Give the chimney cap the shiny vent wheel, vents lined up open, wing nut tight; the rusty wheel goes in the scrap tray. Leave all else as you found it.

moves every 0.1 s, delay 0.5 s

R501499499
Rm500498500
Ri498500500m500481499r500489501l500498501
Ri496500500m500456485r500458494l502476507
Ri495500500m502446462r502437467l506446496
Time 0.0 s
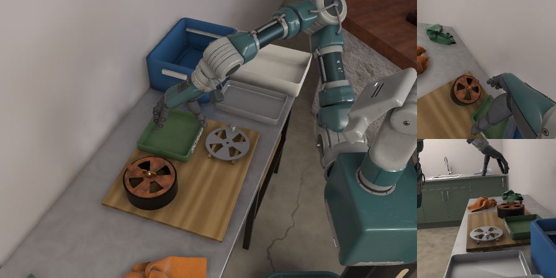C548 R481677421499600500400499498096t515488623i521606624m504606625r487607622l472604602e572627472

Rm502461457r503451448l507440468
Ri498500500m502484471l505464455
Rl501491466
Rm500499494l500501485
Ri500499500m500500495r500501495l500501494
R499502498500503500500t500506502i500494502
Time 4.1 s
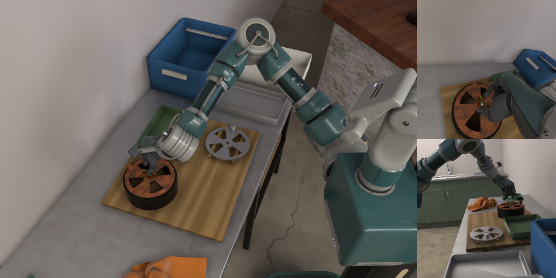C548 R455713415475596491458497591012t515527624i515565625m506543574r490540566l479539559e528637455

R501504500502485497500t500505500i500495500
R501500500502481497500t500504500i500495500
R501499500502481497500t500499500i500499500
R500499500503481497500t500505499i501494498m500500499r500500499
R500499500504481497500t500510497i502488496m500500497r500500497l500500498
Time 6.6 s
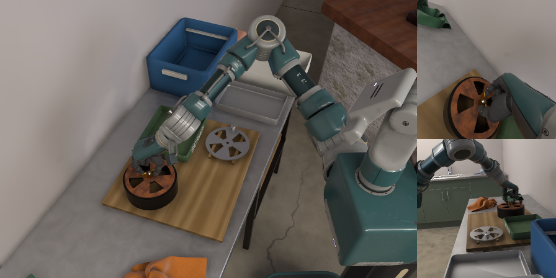C548 R455721416497600500400497504013t515527624i515566625m507544574r490540566l478539559e538644469

R529498491
R528499507500498500500
R520499518499497500500i500496499
R507500524500497499500i500495499
R494500524500497499500i500495499
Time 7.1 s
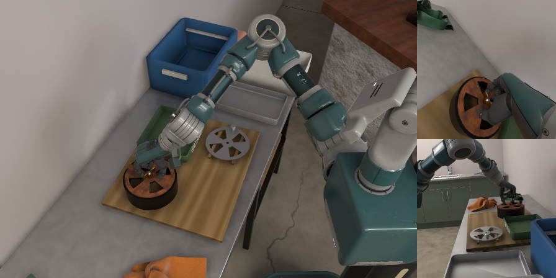C548 R460720411497600501400497504024t515520624i515576626m507544574r490540566l478539559e538642468

R482500517500497500500
R476500507500497500500
R476500493500497500500i499502501
R482500482501497500500i498505501e480496486
R495500475500497500500
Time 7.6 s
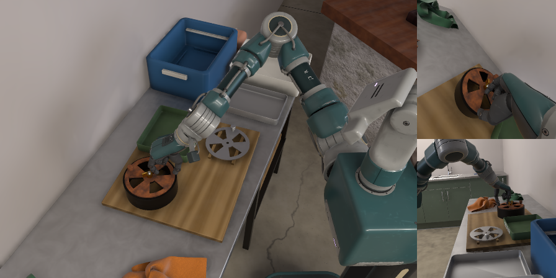C548 R466720419498600500400498500023t515520624i516572625m507544574r490540566l478539559e547646476

R507498475500497500500i499506501
R519497482500496501500i500504501
R526498492500496501500
R526499507500497500500i501497500
R519499518500497500500i502495499
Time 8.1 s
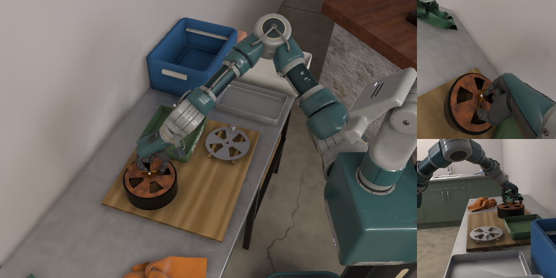C548 R457720416498600500400498495023t515520624i514572625m507544574r490540566l478539559e540644471

R506500524500497500500i501493499
R494500525500496500500i501493499
R482500518500497499500
R476499507500497500500i499499500
R476500492500497500500
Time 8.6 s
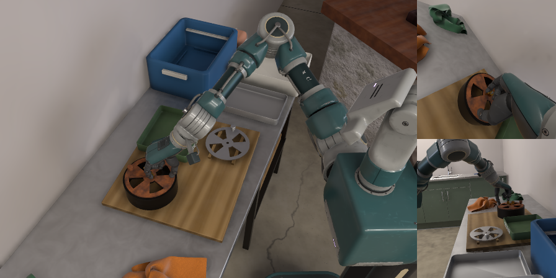C548 R467719415497600500401497489026t515520624i515578626m507544574r490540566l478539559e547646476

R482500482500497500500i498504501
R495500476501497500500i499507501
R507498475500497500500i499507501
R520498481500496501500i500506500
R526498492500496501500i501502500e514507512
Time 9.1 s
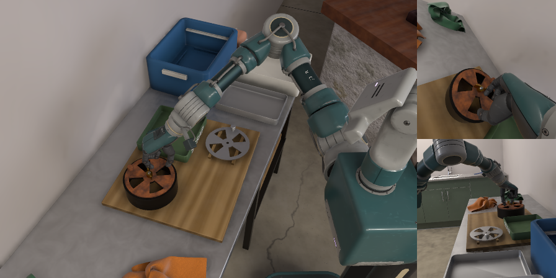C548 R459719421498600499402497483020t515520624i516567624m507544574r490540566l478539559e546647476

R525499507500497500500i501498500
R519499518500497500500
R507500524500497500500i501494500
R494500525500496500500i501493499
R482500517500497499500i500493499
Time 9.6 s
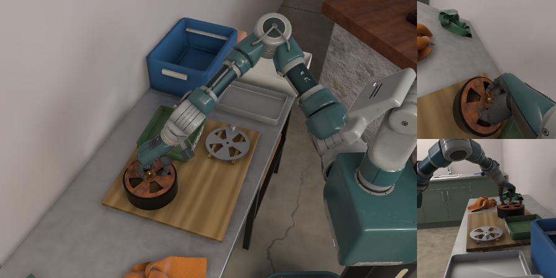C548 R463719413497600500403497477026t515520624i514579626m507544574r490540566l478539559e544645474

R475500507500497499500
R476500492500497500500
R482500483501497500500i498504500
R495499476501497500500i498506501
R506498475500497500500i499507501
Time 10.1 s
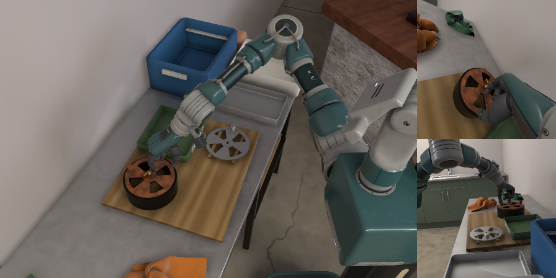C548 R464719422497600499404497471022t515520624i516571625m507544574r490540566l478539559e551650480

R519498481499497501500i500506501
R526498492500496501500
R526499507500496500500
R519499517500497500500i501497500
R506500524500497500500i501495500
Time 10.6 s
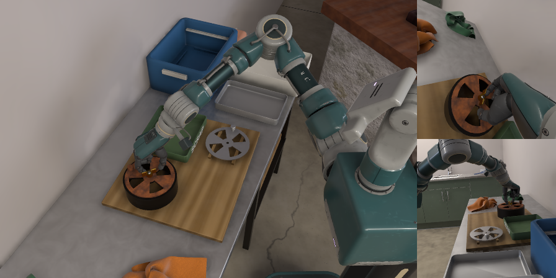C548 R458719416498600499406498467023t515520624i514573625m507544574r490540566l478539559e543646474

R494500524500497500500i501493499
R482500517500497499500i500493499
R476500507500497500500i499496499
R476500493i499500500
R482500482i499503501
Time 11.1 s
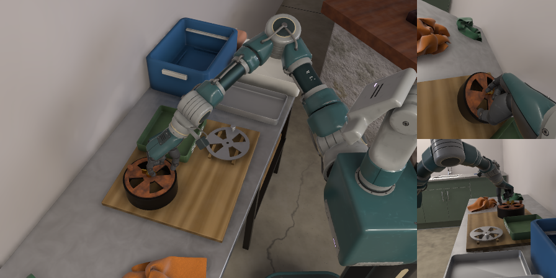C548 R467719419497600499408497461026t515520624i515579626m507544574r490540566l478539559e552650480

R494499475i499505501
R506499474i499504501
R516499482i500502500e502498500
R519499492500500500500
R515500500
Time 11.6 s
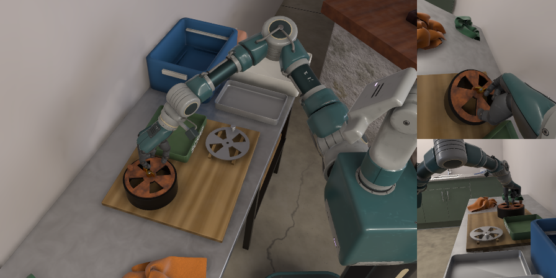C548 R457719421498600499410497457022t515520624i515569625m507544574r490540566l478539559e546649477

R508501501
R497503496
R487503492t500503500i500498500
R481503499t500505500i500495500
R481502508t500505500
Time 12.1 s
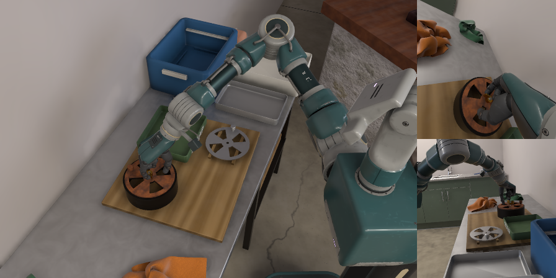C548 R462719414498600499410497457023t515520624i515573625m507544574r490540566l478539559e546647476

R489501511t500501500i500499500
Rt500505499i500495499m500500499r500500499l501500499
Rt500501500i500499500m499500500r500500501l501500500
Rt500504499i500495499m500500499r500500499
Rt500500501i500500501m500500501r500500501l500500501
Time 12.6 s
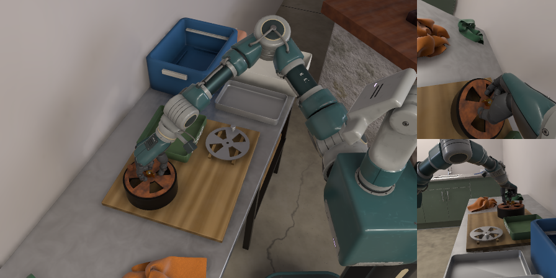C548 R456721415498600499410498457017t515525624i515569625m507544574r490540566l478539559e542647473

Rt500503501i500497501
Ri500497501
Rt500505500i500494500
Rt500506500i501493500
Rt500506500i501493500
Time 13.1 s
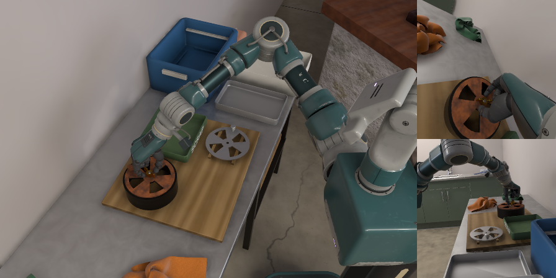C548 R455721416498600499410498457012t515528624i515566625m506544573r490540566l479539559e542648473

Rt500503499i500496499r500500499
Rt501507497i501491496m500500498r500500498l500501499
Rt501512496i502487495m500500497r500500497l501500497
Rt501514496i502486495m500500497r500500497l501500497
R501499499i502487496m500500497r500500497l501500497
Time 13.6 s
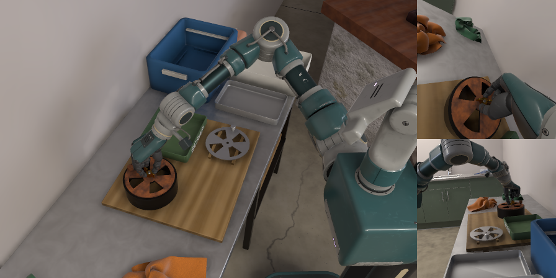C548 R455720416498600499410498457005t515532625i516561627m506544574r490540567l479539560e542648473

Rm500500497r500500497
Rm500500497r500500497l500500498
Ri502487495m500500497r500500497l500500498
hold
R501498499m500500497r500501497l500501498
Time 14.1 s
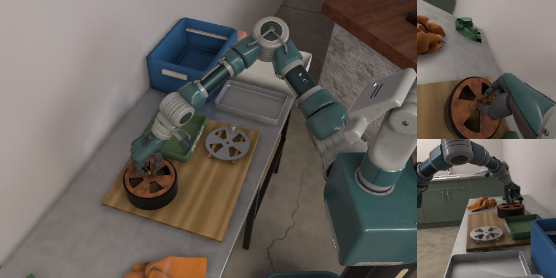C548 R455721416498600499410498457004t515533624i516559626m506544571r490540563l479539556e542648473

R501496499500498500500
R501489499m500500497l500501498
R501480499500498500500
R507475497500498501500m500501498r500501499l500501499
R517479494500498500500
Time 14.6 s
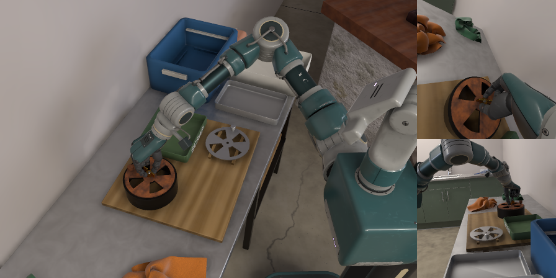C548 R455721416498600499410498457004t515533625i516559625m507544567r490540559l479540553e542648473

R531487491
R544496488500499500500t502513496r499502499l500501500
R552502487
R554505486500499500500e527513517
R550512486e522517515
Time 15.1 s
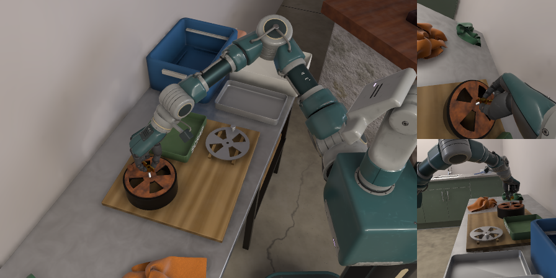C548 R458712415498600499411497454005t515533625i516559625m507545563r490541557l478541551e545646475

R543524488501498499500e515520513
R531537491
R517546495500498499500
R507545497
R503536499
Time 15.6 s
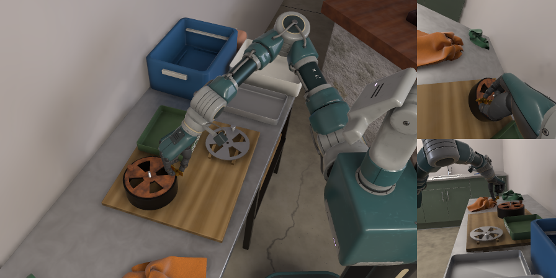C548 R481713410497600499412497453005t515533625i516559625m507545563r490543556l478542551e558650482

R502524499
R501514499
R501506499t501507498i501494498
Rt501500500i500499500
R501500499t500499500i500501500
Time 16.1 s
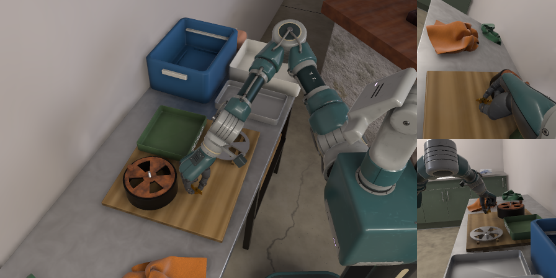C548 R489733407498600499413498451005t515533625i516559625m507545563r490543556l478542551e556657484

Rt500498500i500501500
Rt500498500i500502500
Rt500498500i500502500
Rt500496500i500505500m500498503r500498504l501498502
Rm500499503r500499503l500499503
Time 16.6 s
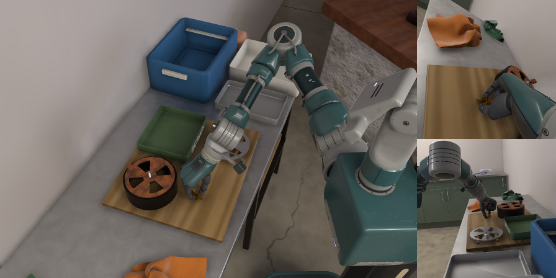C548 R490737407498600499413498451007t516531625i515561626m507545563r490543556l478542551e555658484

Rm500499507r500498506l501498505
Rt499500500m500500505r500499505l500499503
Rr500500504
Rm500500502r500500502l500500502
Rm499500502r500500502
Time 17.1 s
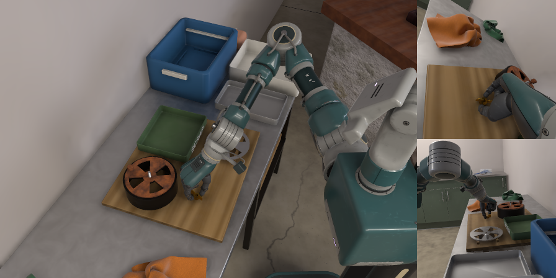C548 R490737407498600499413498451013t516527625i516566626m507544565r490542559l478541553e555658484

Rm499500502r500500502
Rm500500502r500500502l501500502
Ri499500500m500500502
Rm500500502
R501497499t500499500i499501500l500499501
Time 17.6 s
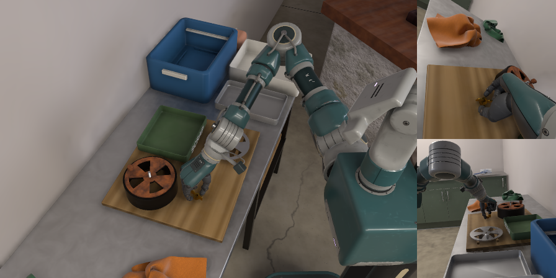C548 R490737407498600499413498451014t515527625i516567626m506543571r490541564l478540557e555658484

R501486499t500493500i500507500
R501471499t500487500i500512500
R500455499e516490502
R496447499e515488501
R483453503500501500500
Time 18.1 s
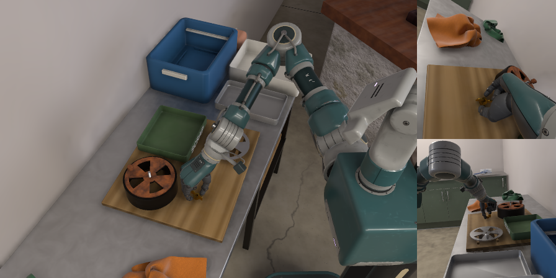C548 R490737407498600499413498451014t515527625i515567626m506543574r490541566l479539559e555658484

R469467507500502500500
R455485511500503500500
R448498513500503500500
R447506514500503500500
R450506514500503501500
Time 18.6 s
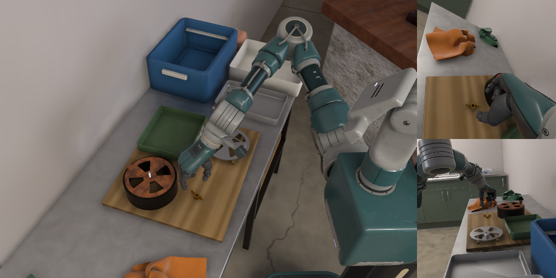C548 R487717408498600499413497451032t515514625i515579626m506543574r490541566l478539560e560652484

R461505511500503501500
R473503507
R487501503
R496500501
hold
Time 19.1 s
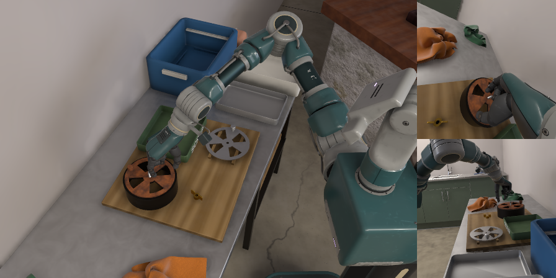C548 R462715415499600499411498455033t515514625i515579626m506543574r490541566l478539560e547646476

hold
hold
hold
R502508498
R502517498501500500500
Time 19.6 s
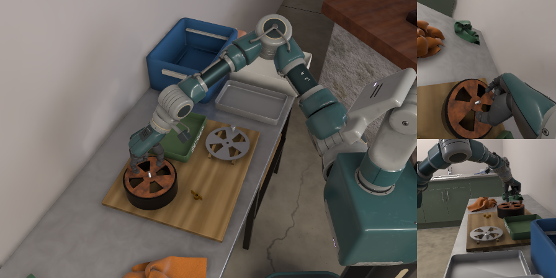C548 R455715417498600498410497457033t515514625i515579626m506543574r490541566l478539560e543646474

R502522498
R501519499
R501513500
R500507502
R500502502
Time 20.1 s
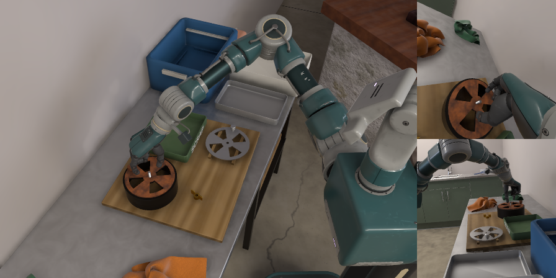C548 R455719417498600499410498457033t515514625i515579626m506543574r490541566l478539560e542646473

hold
R501500499
Rt500505500i500497500
Rt500508500i500495500
Ri500494500
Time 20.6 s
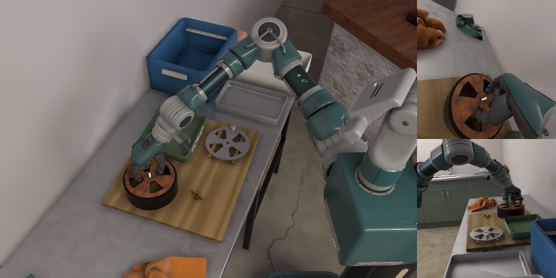C548 R455725417498600499410498457033t515514625i515579626m506543574r490541566l478539560e541648473

Rt500506499i500493499
Rt499506499i500493499
Ri500494500
Rt499499500
Ri500497500
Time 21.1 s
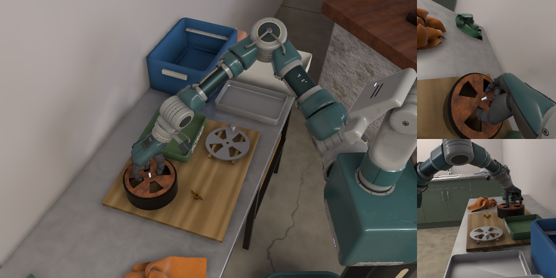C548 R455725417498600499410498457026t516519625i515576626m506543574r490541566l478539560e541648473

Rt500508499i501491498m500500499r500500499l501501499
Rt500517496i501483495m500500497r500500497l501500497
Rt501523494i503478493l501500497
Rm500500497r500500497l501500497
Rt501522494i503478494m500500497r500500497l501500497
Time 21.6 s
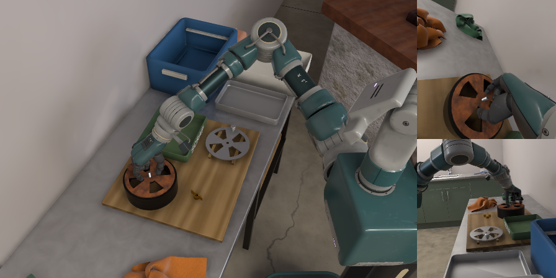C548 R455725417498600499410498457023t516520625i515572626m506543574r490541566l478539560e541648473

Rt500519495i501481495m500500497r500500497
Rt500521495i502479494m500500497r500500497l500500498
Rm500500497r500501497l500500498
Rt501522494i503478493m500500497l500501498
R501498499t500515496i501484496m500500497r500501497l500501498
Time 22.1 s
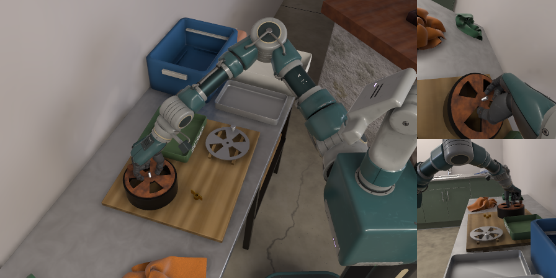C548 R455725417498600499410498457019t517523624i516570625m506543570r490540562l479539556e541648473

R501497499t500517496i501482495
R501494499t500520495i502480494m500501498r500501498l500501499
R501486499t501522494i503478493
R501475499m500501499r500501499l500501499
R502469503r499501499
